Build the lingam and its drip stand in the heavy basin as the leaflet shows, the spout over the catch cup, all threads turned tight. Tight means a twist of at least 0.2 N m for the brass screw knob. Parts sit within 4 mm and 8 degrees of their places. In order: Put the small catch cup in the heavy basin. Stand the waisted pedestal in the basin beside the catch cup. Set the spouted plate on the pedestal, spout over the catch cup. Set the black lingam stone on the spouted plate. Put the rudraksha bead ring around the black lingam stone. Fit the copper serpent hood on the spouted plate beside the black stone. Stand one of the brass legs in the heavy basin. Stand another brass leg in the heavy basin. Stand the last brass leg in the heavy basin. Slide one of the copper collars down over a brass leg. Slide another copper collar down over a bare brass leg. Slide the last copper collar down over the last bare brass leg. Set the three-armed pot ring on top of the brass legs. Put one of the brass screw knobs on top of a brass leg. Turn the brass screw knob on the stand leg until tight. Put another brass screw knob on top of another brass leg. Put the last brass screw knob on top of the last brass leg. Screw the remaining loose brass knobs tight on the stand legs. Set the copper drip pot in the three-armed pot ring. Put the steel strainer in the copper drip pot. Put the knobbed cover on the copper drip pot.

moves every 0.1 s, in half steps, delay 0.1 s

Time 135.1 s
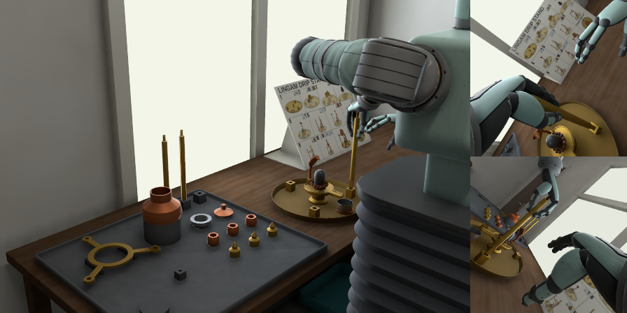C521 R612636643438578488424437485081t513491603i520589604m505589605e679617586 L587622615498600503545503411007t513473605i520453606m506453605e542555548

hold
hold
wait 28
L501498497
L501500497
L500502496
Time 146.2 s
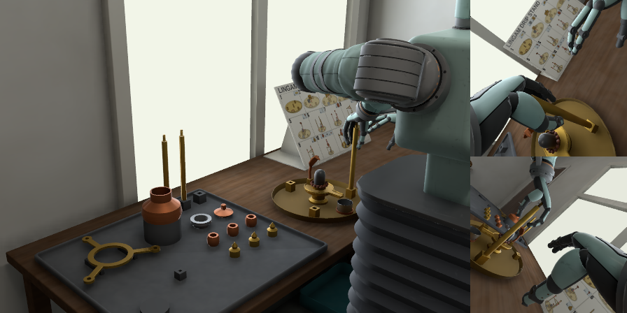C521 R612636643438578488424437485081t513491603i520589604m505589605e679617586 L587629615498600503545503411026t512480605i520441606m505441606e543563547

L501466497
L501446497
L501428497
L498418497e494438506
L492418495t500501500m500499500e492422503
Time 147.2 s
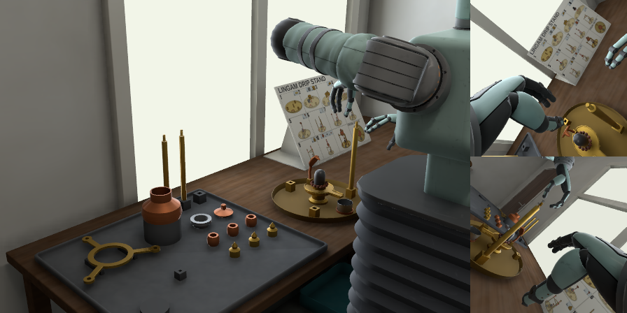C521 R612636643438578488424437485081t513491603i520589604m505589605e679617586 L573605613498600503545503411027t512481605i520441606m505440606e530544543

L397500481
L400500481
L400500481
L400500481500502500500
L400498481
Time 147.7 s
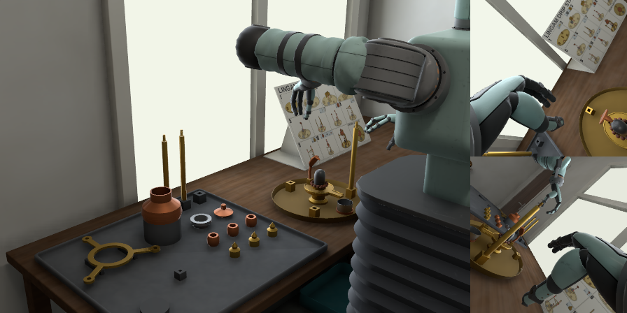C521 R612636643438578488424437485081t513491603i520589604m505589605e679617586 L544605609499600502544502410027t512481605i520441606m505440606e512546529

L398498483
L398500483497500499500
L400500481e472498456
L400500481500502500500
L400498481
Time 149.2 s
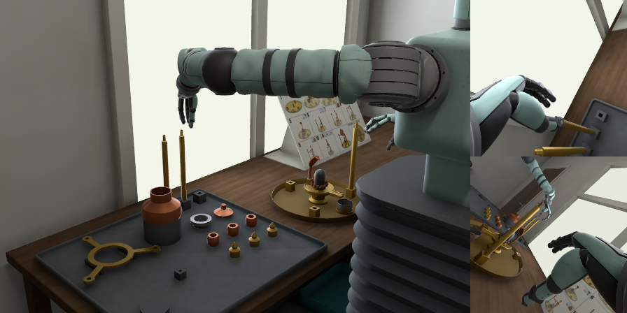C521 R612636643438578488424437485081t513491603i520589604m505589605e679617586 L467608596500600500541500409027t512481605i520441606m505440606e496553504

L481504489
L491500494
L498498497
hold
hold
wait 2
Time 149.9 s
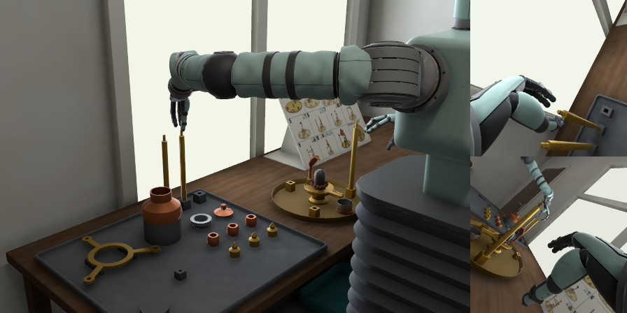C521 R612636643438578488424437485081t513491603i520589604m505589605e679617586 L463609595500600500541500409027t512481605i520441606m505440606e496555504

hold
L503496498
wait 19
L501512497
L501530497
L501548497
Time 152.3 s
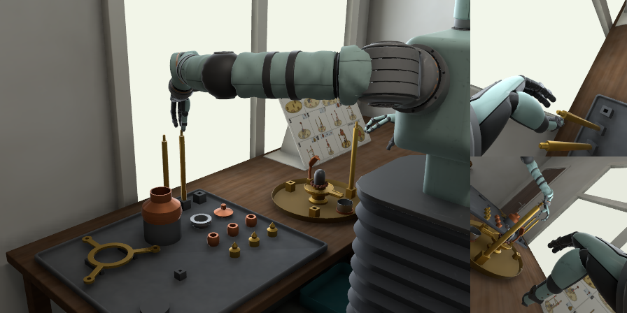C521 R612636643438578488424437485081t513491603i520589604m505589605e679617586 L464610595500600500541500409027t512481605i520441606m505440606e496556504

L500558496e509528513
L501558497
L501550497500500500500t500496500i500504500m500503500
L502538496t500494500i500506500m500506500
L502524496t500494500i500506500
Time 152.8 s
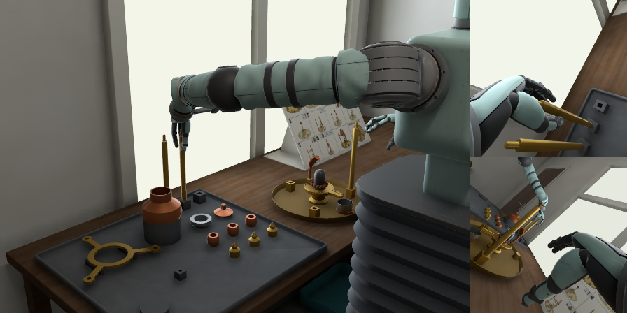C521 R612636643438578488424437485081t513491603i520589604m505589605e679617586 L463626595500600500541500409026t512480605i520442606m505441606e498563507

Lt500495500i500506500m500506500
L501500497t500495500i500506500m500506500
Lt500495500i500506500m500506500
Li500507500m500506500
Lt500497499i499503499m500501499
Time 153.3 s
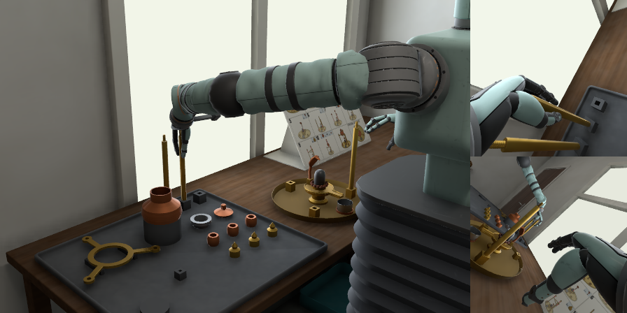C521 R612636643438578488424437485081t513491603i520589604m505589605e679617586 L463629595500600500541500409010t512473605i521450606m505450606e499565507

Lt501492497i498504498m500503498
Lt502486495i498505497m500504497
Lt502484495i498507497m500506497
Lt502486495
hold
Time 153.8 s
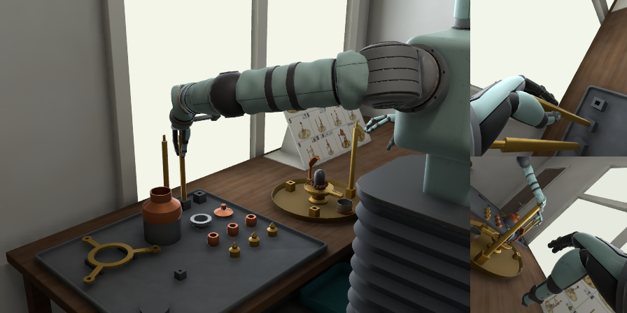C521 R611636643438578488424437485081t513491603i520589604m505589605e679617586 L463629595500600500541500409007t512471604i520451606m505451605e499566507

Li499508497
hold
hold
hold
hold
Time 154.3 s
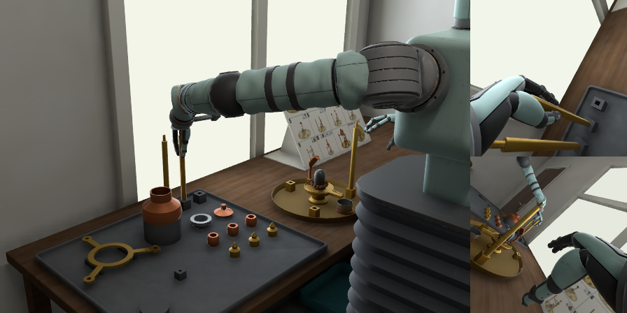C521 R612636643438578488424437485081t513491603i520589604m505589605e679617586 L463629595500600500541500409007t513471604i521452606m505451605e499566507

L501490497
L501482497
L502472496
L503466498
L502464499
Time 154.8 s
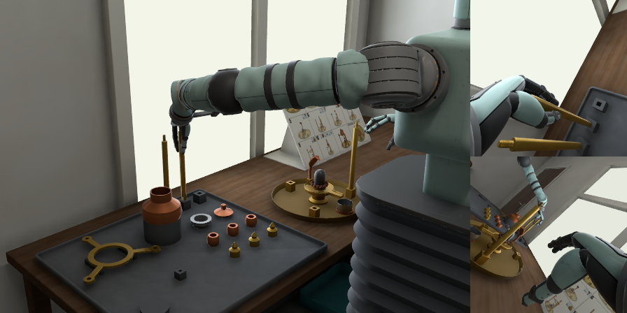C521 R611636643438578488424437485081t513491603i520589604m505589605e679617586 L463626595500600500541500409007t513471604i521452606m505451605e498564507

L501466497
L502474496
L502484496
L501490497
hold
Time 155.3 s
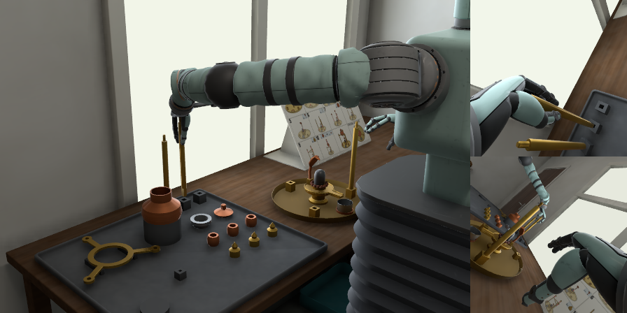C521 R612636643438578488424437485081t513491603i520589604m505589605e679617586 L463620594500600500541500409007t513471604i521452606m505451605e497560505

hold
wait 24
L503488498
L504482500
L516476502
L532472508
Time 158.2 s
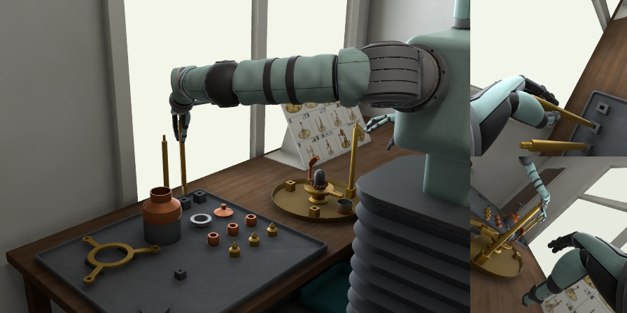C521 R611636643438578488424437485081t513491603i520589604m505589605e679617586 L464618595500600500541500409007t513471604i521452606m505451605e497559505

L551474517
L571482525e504478514
L584490531
L591494534500498500500
L594496535
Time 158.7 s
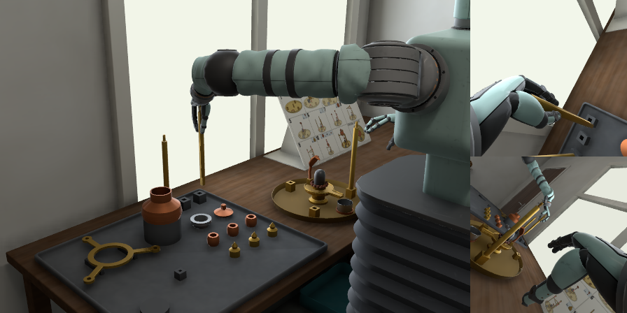C521 R612636643438578488424437485081t513491603i520589604m505589605e679617586 L479614601500600500541500409007t513471604i521452606m505451605e497554507

L594496535
L594496535
L594496535
L593496533499498498500e534494552
L593494533
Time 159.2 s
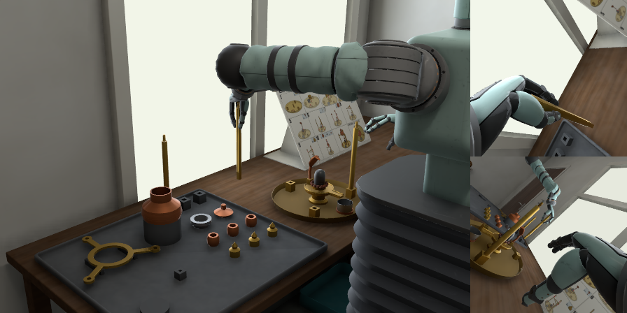C521 R612636643438578488424437485081t513491603i520589604m505589605e679617586 L505614611500600500542500409007t513471604i521452606m505451605e503554518

L593496533
L593496533
L587498532503498501500
L580500527
L564508521500500500500
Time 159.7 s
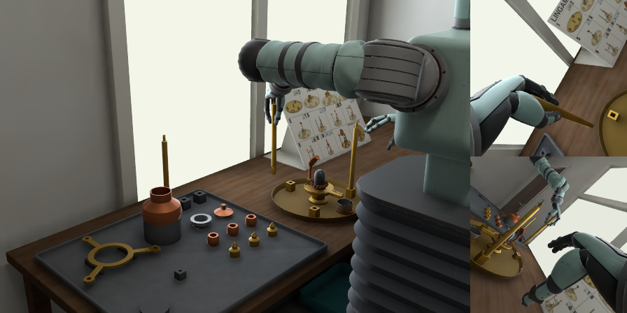C521 R612636643438578488424437485081t513491603i520589604m505589605e679617586 L531614622500600500544500410007t513471604i521452606m505451605e515553532

L548516515
L530522509t503487496i497508497
L516524502
L506518498
L501508497
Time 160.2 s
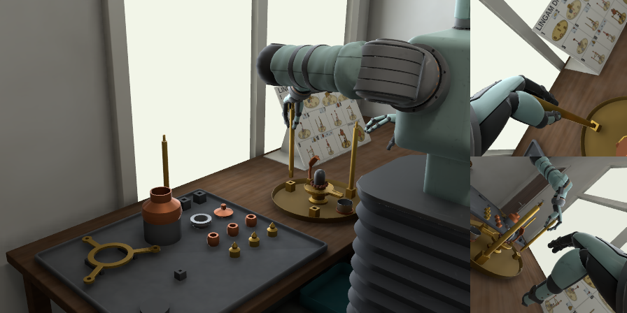C521 R612636643438578488424437485081t513491603i520589604m505589605e679617586 L542620626500600499544499410007t513471604i520452606m505451605e523557538

hold
hold
L501496497
hold
hold
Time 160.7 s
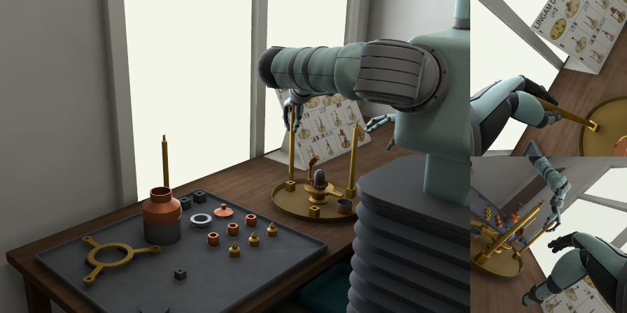C521 R612636643438578488424437485081t513491603i520589604m505589605e679617586 L542621626500600500544500410007t513472604i520452606m505452605e524559538

hold
hold
hold
Lt501486495
hold
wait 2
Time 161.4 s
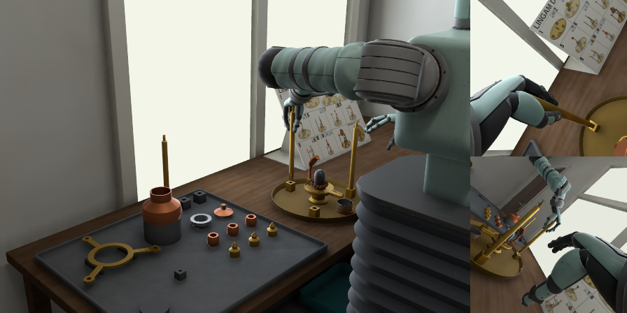C521 R612636643438578488424437485081t513491603i520589604m505589605e679617586 L542621626500600500544500410007t513471604i520452606m505452605e524559538

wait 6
Lt500487495i499508497
hold
hold
hold
hold
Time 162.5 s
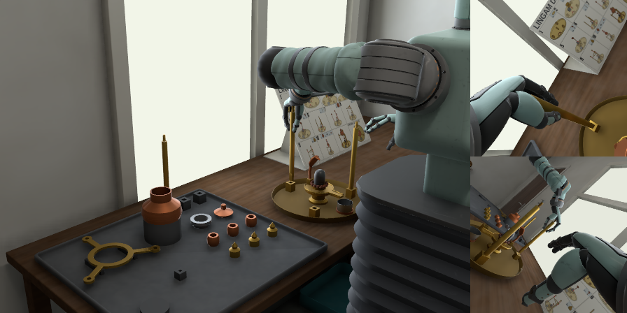C521 R612636643438578488424437485081t513491603i520589604m505589605e679617586 L542621626500600500544500410007t512471604i520452605m505451605e524559538

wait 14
Lt502487496
hold
hold
hold
hold
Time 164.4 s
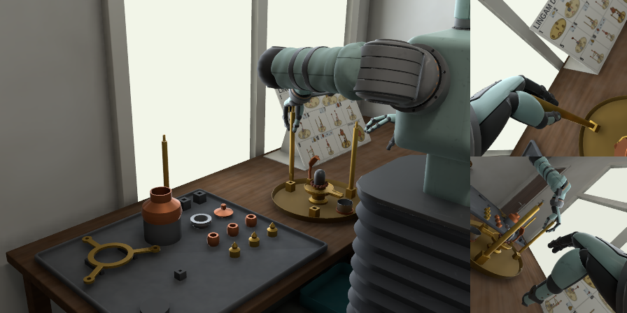C521 R612636643438578488424437485081t513491603i520589604m505589605e679617586 L542621626500600500544500410007t512471604i520452605m505451605e524559538

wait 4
L500498496
L498498497
L499498498
L499498498
hold
hold
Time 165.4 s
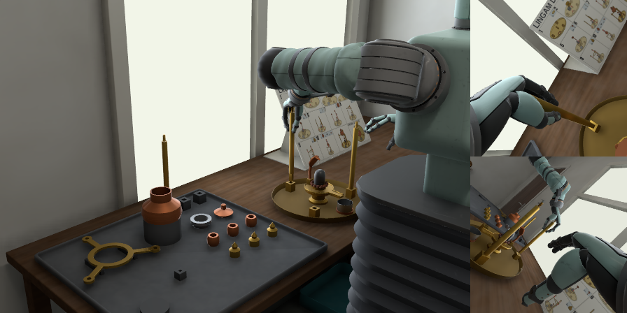C521 R612636643438578488424437485081t513491603i520589604m505589605e679617586 L542622626500600500544500410007t512471604i520452605m505451605e524559538

hold
hold
hold
hold
hold
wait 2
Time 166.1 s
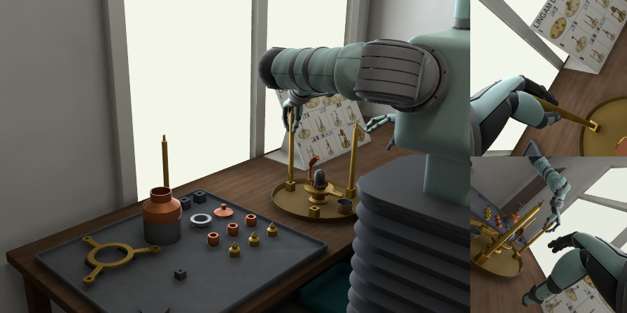C521 R612636643438578488424437485081t513491603i520589604m505589605e679617586 L542622626500600500544500410007t512471604i520452605m505451605e524559538

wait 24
L501498497
L501500497
L501500497
L499500498
L501504497
L500506496
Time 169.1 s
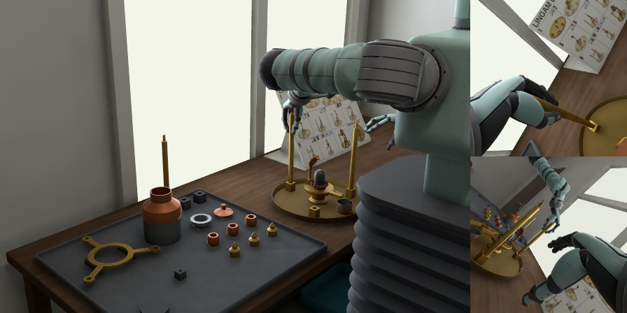C521 R612636643438578488424437485081t513491603i520589604m505589605e679617586 L542623627500600500544500410007t512471604i520452605m505451605e524560538

L500504496e505500504
L501504497e507498507
L502504496
L502506496
L501506497
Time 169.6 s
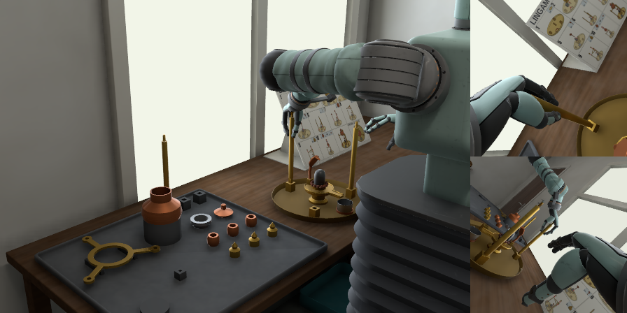C521 R612636643438578488424437485081t513491603i520589604m505589605e679617586 L542626627500600500544500410007t512471604i520452605m505451605e525560539

L500506496t503487496
L498504497
L499504498
L501504497
L501504497
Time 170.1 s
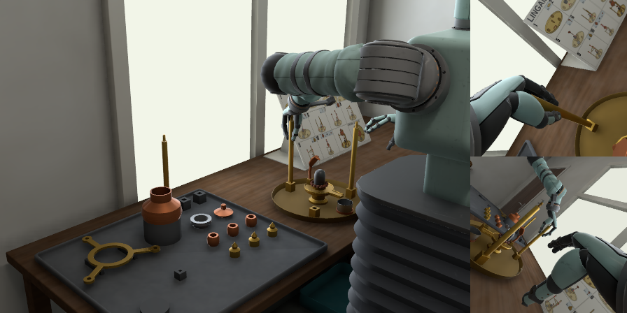C521 R612636643438578488424437485081t513491603i520589604m505589605e679617586 L542628627500600500544500410007t513471604i521452605m505452605e525562539

L501502497
hold
hold
L500496496
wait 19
Lt501492498i499504499m499503499
Lt500499500i500501500m500501500
Lt500501500i500499500m500499500
Lt500501500i500499500m501498500
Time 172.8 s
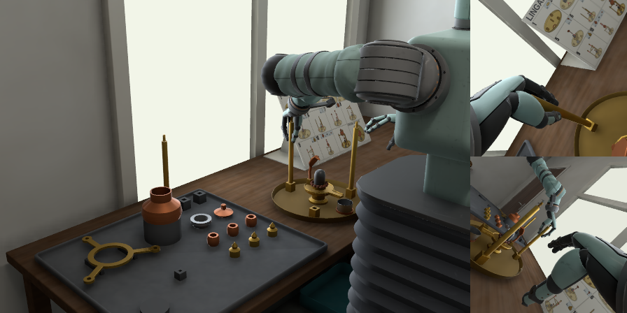C521 R612636643438578488424437485081t513491603i520589604m505589605e679617586 L542629627500600500544500410009t513473605i521451606m505451606e526563539

Lt500502500i500498500m500498500
Lt500502500i500497500m500497500
Lt500507500i500491500m500493500
Lm500493500
Lt500504500i499495500
hold
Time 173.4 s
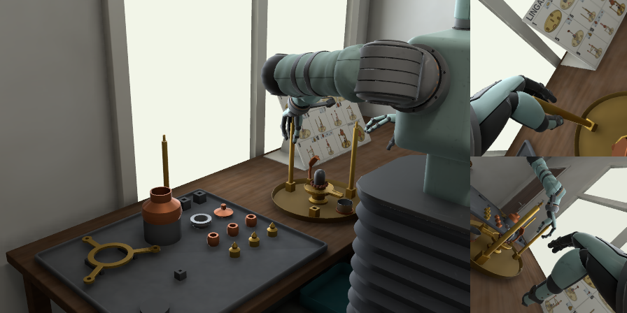C521 R612636643438578488424437485081t513491603i520589604m505589605e679617586 L542629627500600500544500410025t512480605i521442606m505443606e526563539

hold
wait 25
L501482497
L501462497
L501440497
L500424496
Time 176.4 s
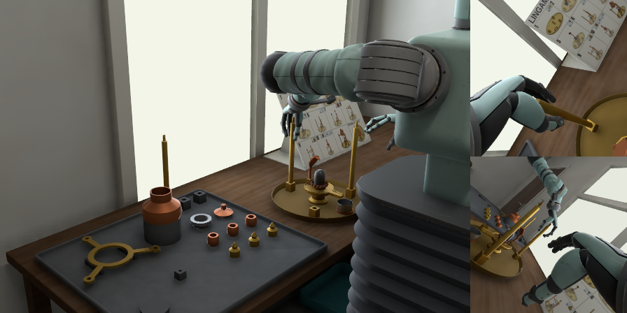C521 R612636643438578488424437485081t513491603i520589604m505589605e679617586 L542626627500600500544500410026t512480605i520442606m505442606e525561539

L497414495
L489416490t500501500i500499500m500499500
L465440480
L438468466e458478468
L415488457e448486453
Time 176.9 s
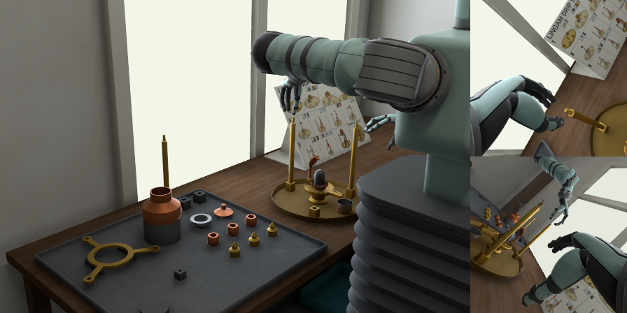C521 R612636643438578488424437485081t513491603i520589604m505589605e679617586 L539606625500600500544500410027t512481605i520441606m505441606e519550535

L405496452
L402500449500502500500
L404500448
L405500449
L404500450
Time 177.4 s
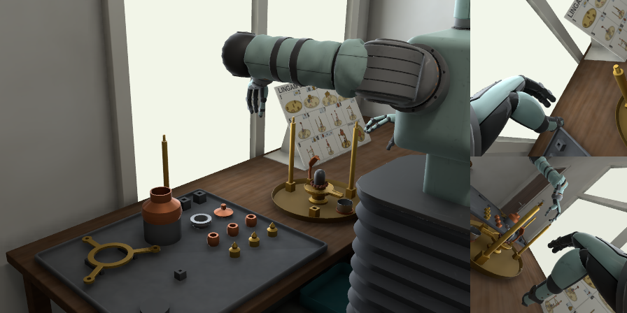C521 R611636643438578488424437485081t513491603i520589604m505589605e679617586 L513605612500600500543500410028t512481605i520441606m505441606e504548520

L404500450
L404500450500502500500
L402502449
L404500450
L405500452e488502467
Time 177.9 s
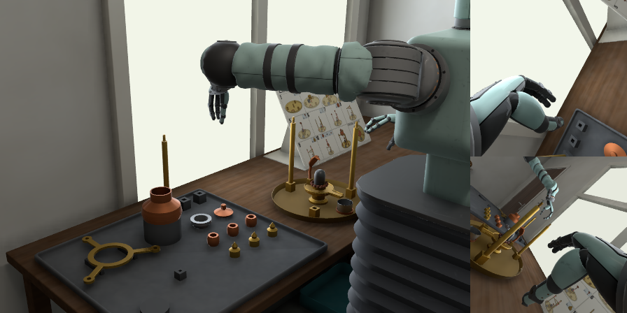C521 R612636643438578488424437485081t513491603i520589604m505589605e679617586 L486606599500600500542500409028t512481605i520441606m505441606e496550504

L407500453500502500500
L417500456
L427502461
L442504469
L453508476
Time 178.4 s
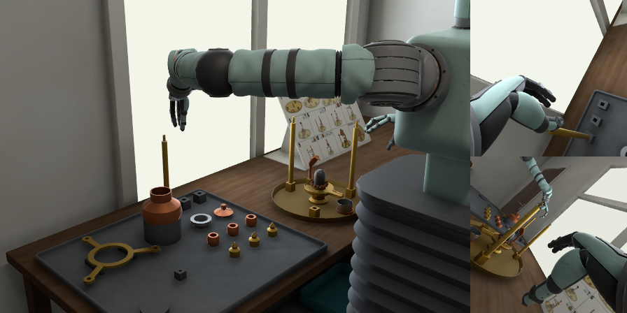C521 R612636643438578488424437485081t513491603i520589604m505589605e679617586 L462607588501600500541500409028t512481605i520441606m505441606e493553497

L466506484
L478504488
L490502492
hold
hold
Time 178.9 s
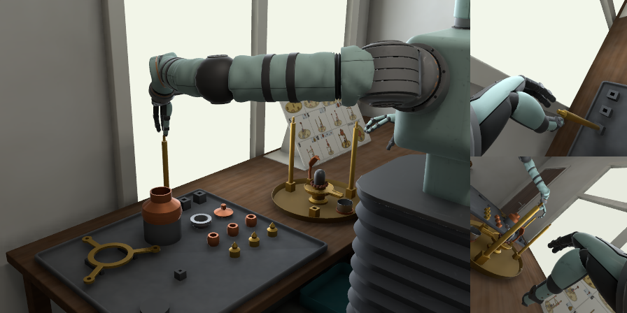C521 R611636643438578488424437485081t513491603i520589604m505589605e679617586 L453609584501600500541500409028t512481605i520441606m505441606e493556496

hold
hold
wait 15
L502512499
L502530499
L501546497
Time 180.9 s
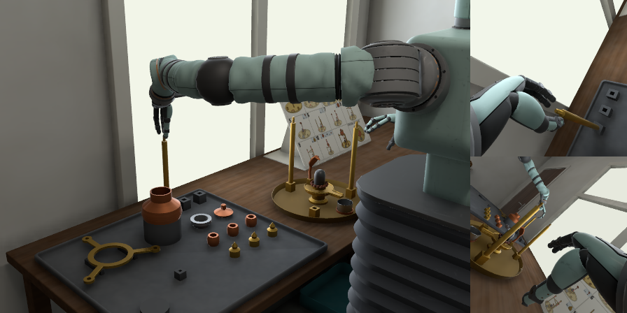C521 R612636643438578488424437485081t513491603i520589604m505589605e679617586 L453612584500600500541500409028t512481605i520441606m505441606e494556497

L501558497
L502556499
L503550498t500496500i500505500m500504500
L502538496t500494500i500507500m500506500
L501524497t500494500i500507500m500506500
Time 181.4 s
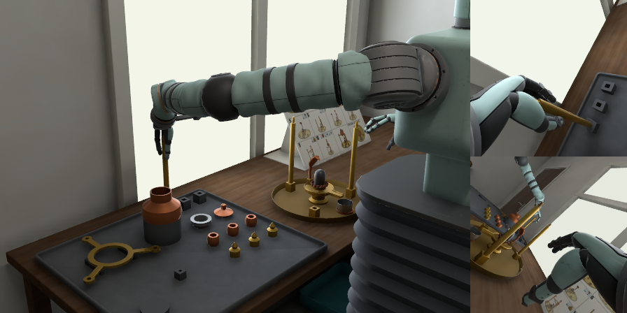C521 R611636643438578488424437485081t513491603i520589604m505589605e679617586 L453627584501600500541500409024t512479605i520443606m505443606e496565499

L501510497t500495500i500508500m500506500
Lt500495500i500508500m500506500
Lt500495500i500508499m500506500
Lt500499500i500503499m500506500
Lt501497499i499503499m500502499
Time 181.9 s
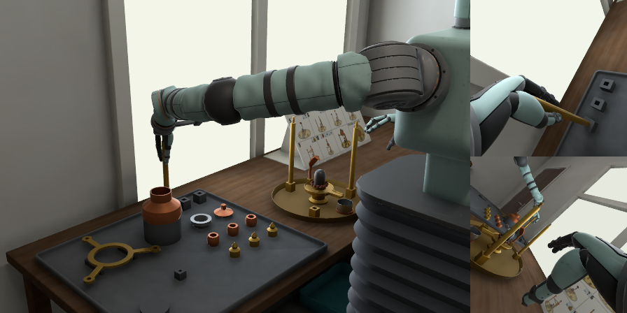C521 R612636643438578488424437485081t513491603i520589604m505589605e679617586 L453629584500600500541500409009t512474605i521452606m505452606e497567500

Lt501491497i499506498m500502498
Lt502486495i498508497m500504497
Lt501487496
hold
Lt502489497m499505498
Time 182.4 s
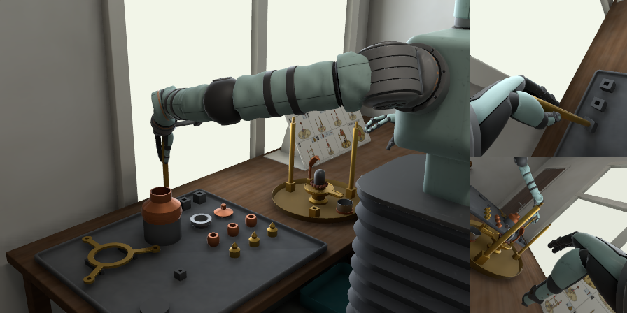C521 R611636643438578488424437485081t513491603i520589604m505589605e679617586 L453629584500600500541500409007t512473604i521453606m506452605e497567500

hold
hold
hold
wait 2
L503490498
L503482498
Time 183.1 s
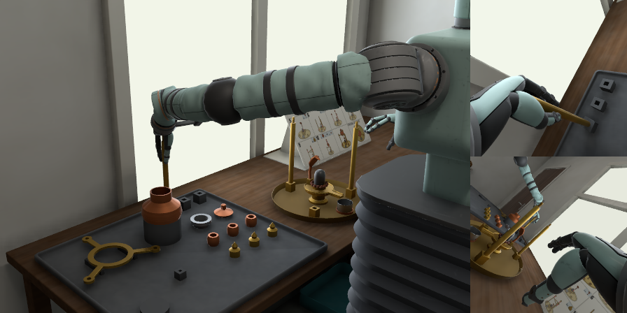C521 R611636643438578488424437485081t513491603i520589604m505589605e679617586 L453629584500600500541500409007t512473605i520453606m505453605e497567500

L501472497
L501466497
L501464497e493476497
L501466497t502486496i498508498
L502474496t502485495i498509497m500506497
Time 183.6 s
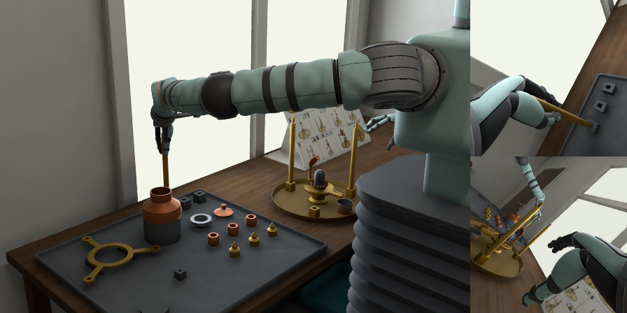C521 R611636643438578488424437485081t513491603i520589604m505589605e679617586 L453623584500600500541500409007t512473605i520453606m505453605e495563499

L503482498t502484495
Lt502485495i498510496
L501496497
Lt503485495
hold
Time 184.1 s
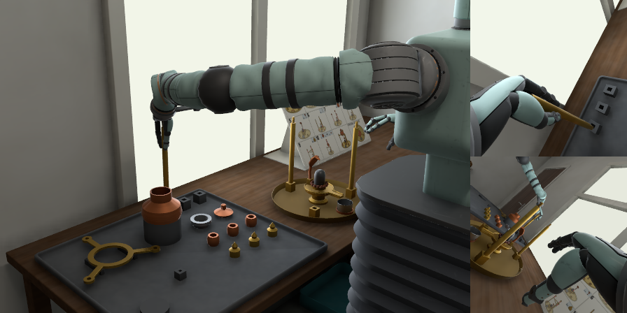C521 R611636643438578488424437485081t513491603i520589604m505589605e679617586 L453620584500600500541500409006t511472604i522454606m506453605e494561498

hold
hold
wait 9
Lt504485495
hold
hold
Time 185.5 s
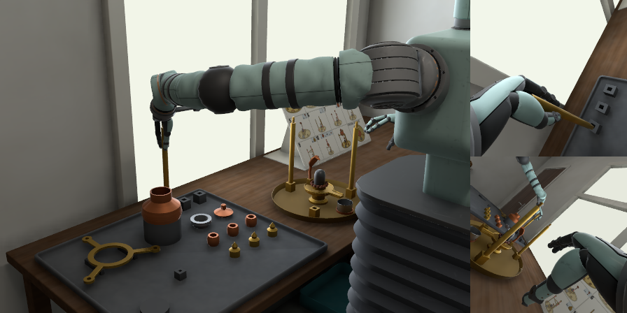C521 R611636643438578488424437485081t513491603i520589604m505589605e679617586 L453620584500600500541500409006t512472604i522454606m506453605e494561498

hold
hold
Lt504485495i496510496
hold
hold
hold
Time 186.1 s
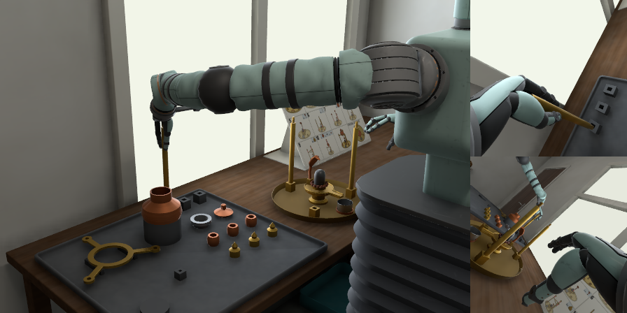C521 R611636643438578488424437485081t513491603i520589604m505589605e679617586 L453620584500600500541500409007t513472605i521453606m506453605e494561498

hold
hold
hold
L503488498
L508480497
L519474497
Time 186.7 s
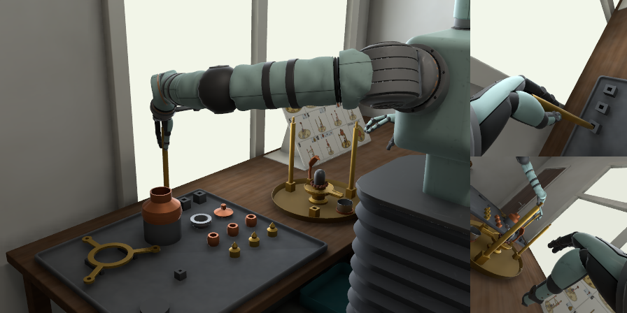C521 R611636643438578488424437485081t513491603i520589604m505589605e679617586 L453619584500600500541500409007t513472605i521453606m506453605e494560498

L536470496
L560474497
L582484497500502500500
L596490497
L605494496
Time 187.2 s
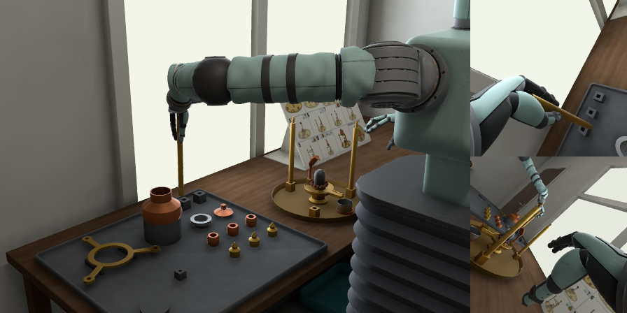C521 R611636643438578488424437485081t513491603i520589604m505589605e679617586 L466614584499600500540501409007t513473605i521453606m505453605e492555492

L608496497
L608498497
L608498497499502498500
L606498498
L609496499
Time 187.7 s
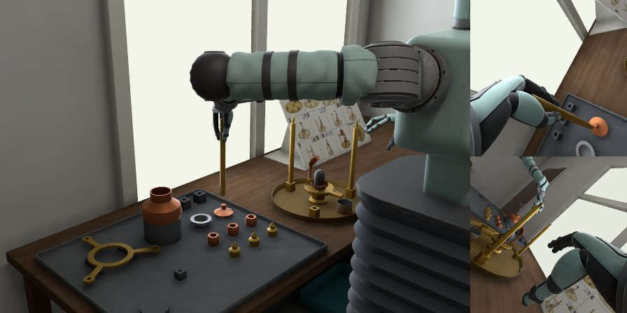C521 R612636643438578488424437485081t513491603i520589604m505589605e679617586 L495614583499600500540501408007t513473605i521453606m505453605e492553490

L608496497
L608498497t502485495m499505498
L606498498e514502548
L605496496500502500500
L603496497
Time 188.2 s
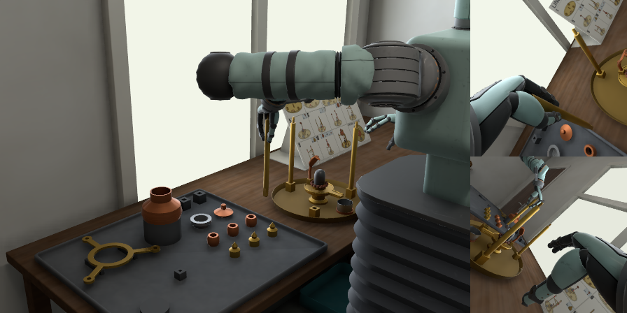C521 R612636643438578488424437485081t513491603i520589604m505589605e679617586 L524614583500600500540500408007t513472605i521453606m505453605e494554500

L600498497
L593500497
L576508496499502498500
L557516496
L536522496
